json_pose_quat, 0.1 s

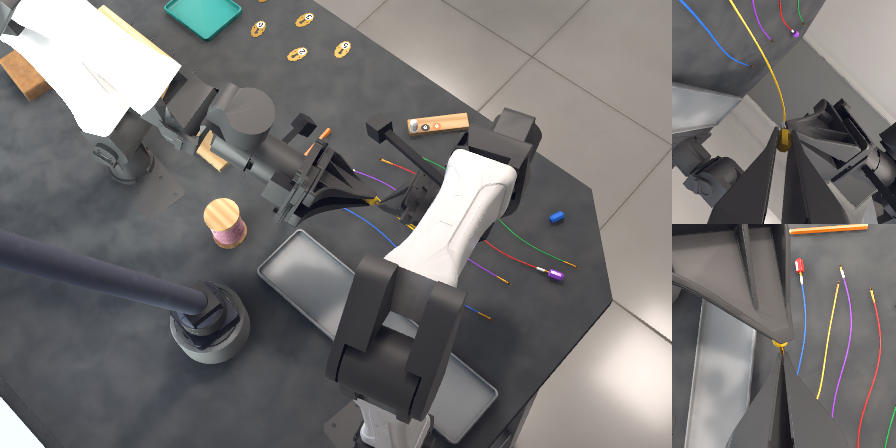R 257 -72 135, -21 49 -85, 93 38 -1, 2. L 247 -43 134, 35 -85 -39, 59 -12 80, 11. Camera -44 -473 1073, 22 40 -89, 77 -64 -9
{"right": {"position": [0.257, -0.072, 0.135], "rotation": [0.232, -0.537, -0.797, -0.148], "gripper": 0.002}, "left": {"position": [0.247, -0.043, 0.134], "rotation": [0.552, 0.749, 0.366, -0.035], "gripper": 0.011}}

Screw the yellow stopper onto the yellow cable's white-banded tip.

{"right": {"position": [0.257, -0.072, 0.136], "gripper": 0.000}, "left": {"position": [0.247, -0.043, 0.135], "rotation": [0.547, 0.810, 0.196, 0.084], "gripper": 0.008}}
